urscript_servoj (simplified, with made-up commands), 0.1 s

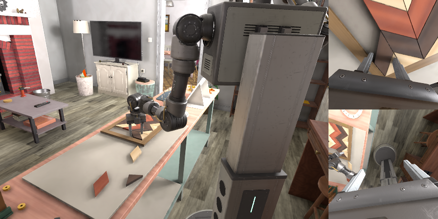R joints 128 6 -85 127 -71 35 -141, 315 -26 550, 0 0 -100, 0 -100 0, 110. L joints -1 3 31 96 22 -97 -39, 337 474 46, 0 0 -100, 24 -97 0, 56. Torso joints 902. Base. Camera -699 415 621, 92 -9 -38, -9 -100 4
right: servoj([2.2422, 0.1029, -1.4786, 2.2166, -1.2418, 0.6135, -2.4612])
right: rq_move(0)
left: servoj([-0.0193, 0.0452, 0.5336, 1.6774, 0.3908, -1.6908, -0.6792])
left: rq_move(125)
set_torso([0.902])
set_base([0.000, 0.000, 0.0000])

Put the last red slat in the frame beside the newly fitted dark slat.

left: servoj([-0.0257, 0.0531, 0.5240, 1.7037, 0.3924, -1.7168, -0.6698])
set_base([0.000, 0.000, -0.0002])
